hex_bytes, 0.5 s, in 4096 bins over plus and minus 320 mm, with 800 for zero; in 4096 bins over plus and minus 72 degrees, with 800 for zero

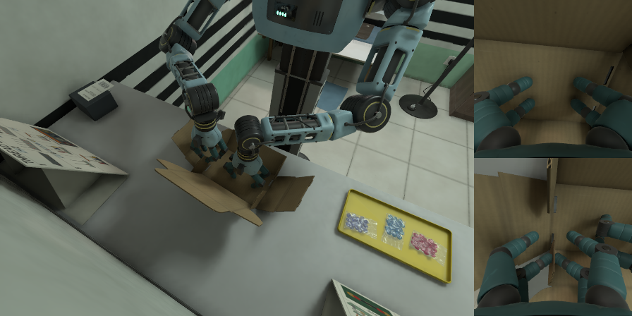R -95 596 424, -3 100 -6, 87 0 -50, 40, tips 18 -28 131, 19 28 131, -19 7 126, -19 -7 126. L 25 648 370, 0 100 0, 87 0 -50, 53, tips 19 34 118, 19 -35 118, -19 -35 118, -19 35 117. Base. Camera 653, -1 82 57, 100 1 0

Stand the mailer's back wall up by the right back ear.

812802816800800800A408008008008008008008008088048008008008028007FF8008008007C2800800800800800800800800800800800800800800800
